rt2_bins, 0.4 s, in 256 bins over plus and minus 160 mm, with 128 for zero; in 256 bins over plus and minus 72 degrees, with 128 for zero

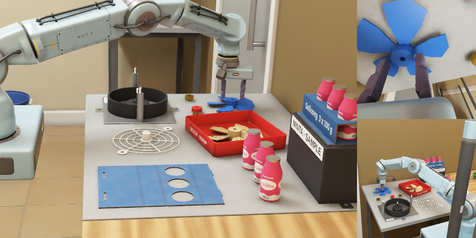R 713 280 39, -1 1 -100, -98 18 1, 45. Base. Camera 319 -1387 572, 14 93 -34, 99 -14 4

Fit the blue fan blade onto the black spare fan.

0 131 128 120 128 128 128 97 128 128 128
